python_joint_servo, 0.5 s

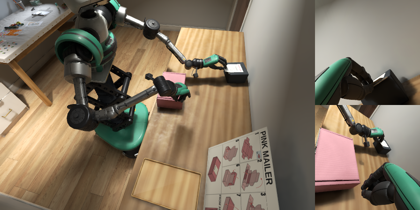R joints 33 66 -20 109 88 -67 -25, 491 -270 938, 4 5 -100, 65 76 6, 0, tips 15 41 124, 21 51 126, 4 49 125, -12 51 122, -28 90 109. L joints 76 4 -103 41 -32 -52 126, 780 38 886, 84 6 -55, -54 -3 -84, 0, tips 15 -42 124, 21 -54 125, 4 -54 125, -13 -52 122, -27 -51 109. Torso joints 242. Base. Camera 474 -821 1591, -9 61 -79, 100 8 -6
right.servo_j([0.573, 1.153, -0.346, 1.903, 1.537, -1.162, -0.436])
right.gripper.move(0.000)
right.move_thumb(0.015, 0.041, 0.124)
right.move_index(0.021, 0.051, 0.126)
right.move_middle(0.004, 0.049, 0.125)
right.move_ring(-0.012, 0.051, 0.122)
right.move_little(-0.028, 0.090, 0.109)
left.servo_j([1.320, 0.062, -1.789, 0.718, -0.558, -0.913, 2.193])
left.gripper.move(0.000)
left.move_thumb(0.015, -0.042, 0.124)
left.move_index(0.021, -0.054, 0.125)
left.move_middle(0.004, -0.054, 0.125)
left.move_ring(-0.013, -0.052, 0.122)
left.move_little(-0.027, -0.051, 0.109)
torso.move(0.242)
base.move(0.000, 0.000, 0.000)

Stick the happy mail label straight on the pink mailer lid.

right.servo_j([0.571, 1.153, -0.346, 1.902, 1.536, -1.161, -0.436])
right.move_thumb(0.015, 0.044, 0.124)
right.move_index(0.021, 0.048, 0.125)
right.move_middle(0.004, 0.049, 0.124)
left.servo_j([1.431, 0.150, -1.739, 0.896, -0.435, -0.921, 2.034])
left.move_thumb(0.016, -0.055, 0.119)
left.move_index(0.020, -0.047, 0.122)
left.move_middle(0.005, -0.050, 0.123)
left.move_ring(-0.013, -0.048, 0.120)
